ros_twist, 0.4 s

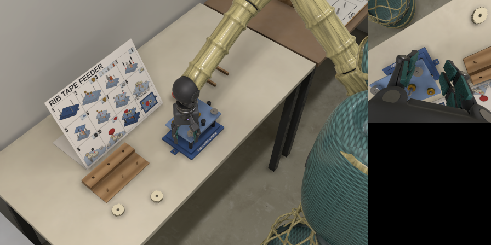R 615 73 143, 0 1 -100, 84 54 0, 56. Base. Camera 154 985 1486, 28 -56 -78, -89 -46 0

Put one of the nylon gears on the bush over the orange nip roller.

twist: {linear: {x: 0.008, y: 0.148, z: -0.035}, angular: {x: -0.01, y: 0.01, z: 0.67}}
gripper: {position: 0.056}
cmd_vel: {linear: {x: 0.000, y: 0.000}, angular: {z: 0.000}}
